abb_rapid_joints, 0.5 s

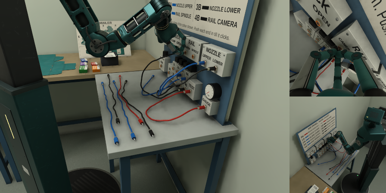R joints 56 19 109 49 -107 60, 451 -333 235, 59 -39 -71, -36 -91 20, 0, tips 0 -11 152, 1 1 146, -10 6 152. Torso joints 808. Base. Camera -360 -697 444, 73 50 -46, 57 -82 2
MoveAbsJ [55.7,19.0,108.6,49.4,-107.4,59.8], vmax, fine, tool0;
g_MoveTo 0.0;
Set_thumb [0.0,-11.4,151.5];
Set_index [1.1,0.6,145.8];
Set_middle [-10.2,5.9,152.0];
Set_torso [808.2];
Set_base [0.0,0.0,0.0];

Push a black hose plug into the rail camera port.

MoveAbsJ [54.9,21.2,105.0,48.7,-105.9,59.1], vmax, fine, tool0;
g_MoveTo 21.7;
Set_thumb [0.0,14.0,135.4];
Set_index [-17.8,-10.6,128.8];
Set_middle [21.4,-14.2,124.0];
